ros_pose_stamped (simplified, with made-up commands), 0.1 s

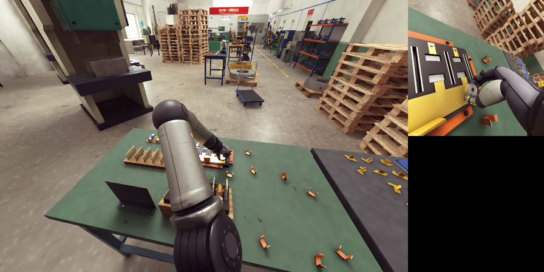R 55 -623 891, 0 -1 -100, -84 -55 0, 21, tips 13 23 104, 20 56 105, 5 56 105, -9 36 47. Base. Head -80 38. Camera 65 -89 1457, 14 -77 -62, -98 -17 0
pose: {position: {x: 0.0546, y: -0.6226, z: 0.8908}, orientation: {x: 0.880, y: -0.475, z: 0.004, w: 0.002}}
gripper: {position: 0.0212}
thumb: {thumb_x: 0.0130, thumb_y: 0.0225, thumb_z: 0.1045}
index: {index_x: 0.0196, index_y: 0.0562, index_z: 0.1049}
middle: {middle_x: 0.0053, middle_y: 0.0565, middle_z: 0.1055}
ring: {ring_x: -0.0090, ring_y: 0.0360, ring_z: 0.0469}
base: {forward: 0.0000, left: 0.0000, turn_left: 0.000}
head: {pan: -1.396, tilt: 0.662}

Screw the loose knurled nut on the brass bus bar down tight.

pose: {position: {x: 0.0563, y: -0.6223, z: 0.8909}, orientation: {x: 0.703, y: -0.712, z: 0.000, w: -0.001}}
gripper: {position: 0.0066}
thumb: {thumb_x: 0.0140, thumb_y: 0.0366, thumb_z: 0.1006}
index: {index_x: 0.0187, index_y: 0.0497, index_z: 0.1032}
middle: {middle_x: 0.0050, middle_y: 0.0480, middle_z: 0.1025}
ring: {ring_x: -0.0091, ring_y: 0.0360, ring_z: 0.0468}
base: {forward: 0.0001, left: 0.0001, turn_left: 0.000}
